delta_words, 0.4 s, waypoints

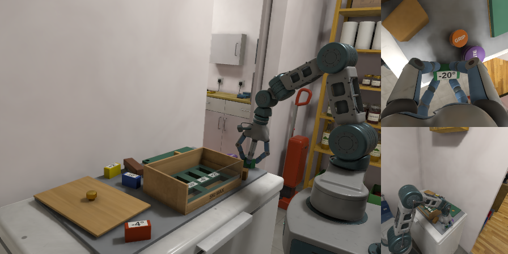R 278 409 1124, -13 99 9, 29 -5 96, 37, tips 0 -27 157, 28 0 157, 0 29 157, -30 0 158. Base. Camera 465, 2 25 97, 100 -6 0

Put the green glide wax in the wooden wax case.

R left 7 up 69 near 7 tipaway 3 ccw 1 tipleft 1 close 16t500513495i482500493m500482493r519500491 B500500500
